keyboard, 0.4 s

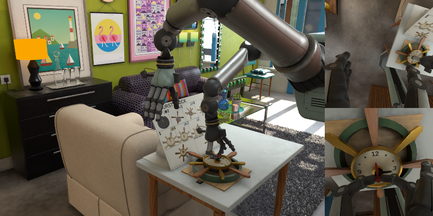R 246 569 1134, 18 98 -11, 69 -5 72, 8, tips 0 -16 128, 23 96 135, 0 10 131, -23 94 136. L 11 290 934, 0 100 0, 56 0 83, 126, tips 0 76 145, 23 -74 147, 0 -74 147, -23 -74 147. Base. Camera 640, 0 29 96, 100 -1 0

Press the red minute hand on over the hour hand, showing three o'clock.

R> d1 r1 s1 k3 l4 x8 index 0 -5 3 ring 0 -1 1
